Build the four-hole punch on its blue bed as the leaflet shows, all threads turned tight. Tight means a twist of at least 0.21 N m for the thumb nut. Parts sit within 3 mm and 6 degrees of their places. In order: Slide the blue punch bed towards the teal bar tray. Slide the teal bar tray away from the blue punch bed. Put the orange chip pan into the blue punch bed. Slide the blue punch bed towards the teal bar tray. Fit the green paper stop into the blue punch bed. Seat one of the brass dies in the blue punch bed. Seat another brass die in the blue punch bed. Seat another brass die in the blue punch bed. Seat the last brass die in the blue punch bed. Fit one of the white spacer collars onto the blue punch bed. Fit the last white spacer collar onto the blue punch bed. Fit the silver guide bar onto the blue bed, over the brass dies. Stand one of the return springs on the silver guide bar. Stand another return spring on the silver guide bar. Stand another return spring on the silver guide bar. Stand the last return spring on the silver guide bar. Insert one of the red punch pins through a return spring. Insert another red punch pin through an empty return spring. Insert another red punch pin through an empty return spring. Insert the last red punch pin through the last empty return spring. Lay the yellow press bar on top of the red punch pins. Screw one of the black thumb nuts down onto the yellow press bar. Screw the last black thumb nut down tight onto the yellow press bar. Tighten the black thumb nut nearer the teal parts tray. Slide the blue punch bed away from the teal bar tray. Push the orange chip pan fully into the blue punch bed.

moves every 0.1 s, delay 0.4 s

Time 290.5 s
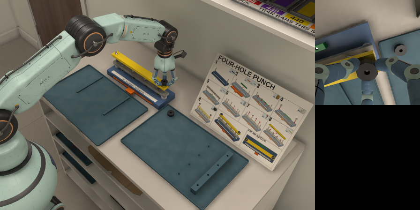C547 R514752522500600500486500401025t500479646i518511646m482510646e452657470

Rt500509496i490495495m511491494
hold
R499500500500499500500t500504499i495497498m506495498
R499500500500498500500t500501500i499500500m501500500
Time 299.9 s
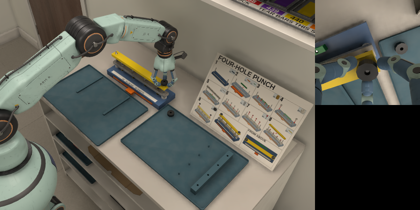C547 R514752522500600500509500400035t500474647i522512646m478512647e452657471

R500500500500450500500
R500500500500449500500
R500500500500449501500
R500500500500450501500
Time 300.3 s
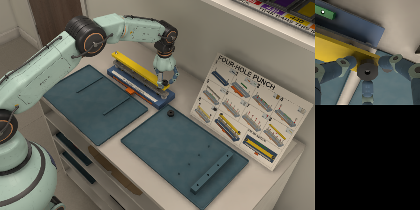C547 R514752522499600500570500428038t500473647i523513646m477514647e452657471

R500500500500450500500
R500500500500449500500
R500500500500450500500
R500500500500454501500
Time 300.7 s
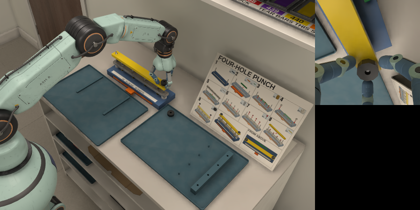C547 R514752522499600500600501497038t500473647i524513646m477514647e452657471

R500500500500470501500
hold
hold
hold
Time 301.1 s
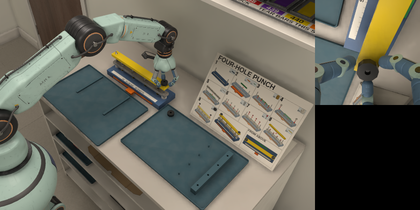C547 R514752522500600500574500568038t500473647i524513646m477514647e452657470

R500490499
R500481499500499500500
R500483497500494500500
R500492495500489500500
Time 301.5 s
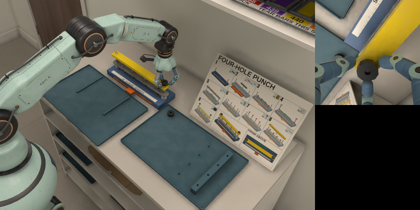C547 R514752522499600500561501579038t500473647i524513646m477514647e452657470

R500498494500486500500
R500500494500484500500
R500501494500482500500
R500502494500481500500
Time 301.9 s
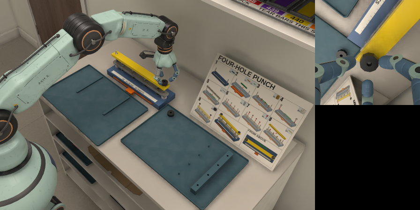C547 R514747521499600500556500583038t500473647i524513646m477514647e451654469

R501502495500482500500
R501503495499483500500
R501503494499483500500
R501503494500482500500
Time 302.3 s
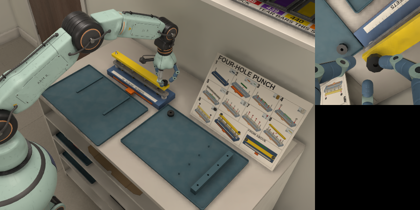C547 R514747518499600500530500595038t500473647i524513646m477514647e451651468

R501504494500482500500
R502505494500483500500
R502505493500483500500
R503506493500482500500
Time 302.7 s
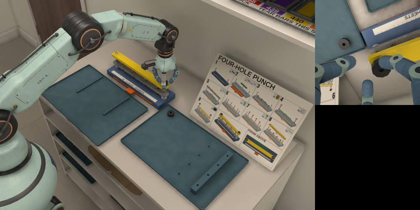C547 R514748516500600500503500600038t500473647i524513646m477514647e452651467

R504507493500482500500
R503508493500482500500
R503508493500482500500
R504509493500483500500
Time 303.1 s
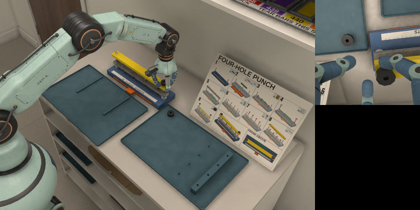C547 R515750513500600500479500598038t500473647i524513646m477514647e452651466

R505511493500483500500
R505511493500482500500
R504511493500482500500
R504511493500483500500
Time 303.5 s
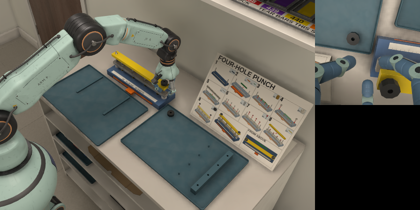C547 R517754509500600500450500587038t500473647i524513646m477514647e454652464

R504511493500483500500
R504511494500482500500
R504511494500482500500
R504511494500483499500
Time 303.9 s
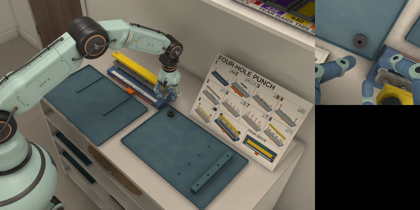C547 R519759506500600500429500570038t500473647i524513646m477514647e456655464

R503511495500483499500
R502513495500484500500
R502517496500491500500
R501519498
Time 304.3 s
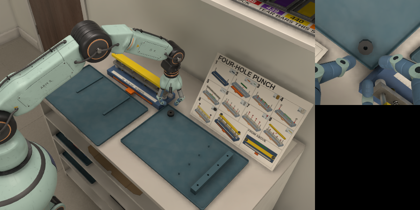C547 R521763504500600500414500551038t500473647i524513646m477514647e458657463

R500512499
hold
R500500500
hold
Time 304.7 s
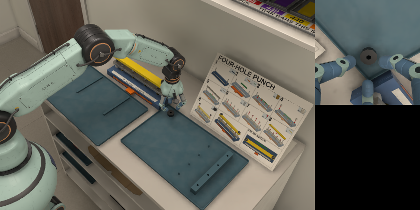C547 R522770502500600500406500534038t500473647i524513646m477514647e459660463

R500501500
R499507499
R499514498
R499516498
R499514499
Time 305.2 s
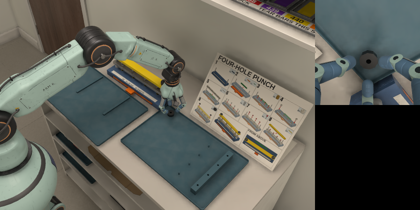C547 R522772502500600500406500535038t500473647i524513646m477514647e460662463

R499508500
R500502500
hold
Rt500505500i496498500m505497500
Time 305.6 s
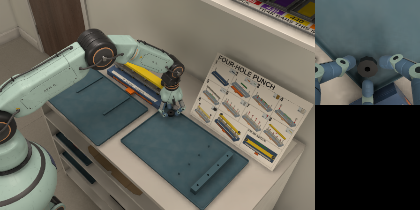C547 R521778501500600500406500535038t500473647i524513646m477514647e461664463

hold
Rt500505500i496498500m505497500
Rt500505500i496498500m505497500
Rt500506500m505497500
Rt500502499i499499500m502498499
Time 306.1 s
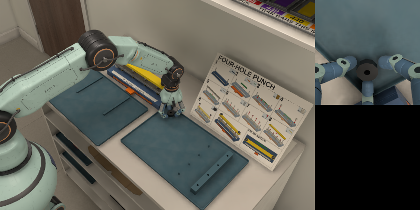C547 R521779501500600500406500535034t500475647i522513646m479513647e461666463

Rt500506497i493496497m508495496
Rt500511495i486492493m515491492
Rt500514494i483490491m517490490
Rt500513494
Rt500509496i489494494m511494494
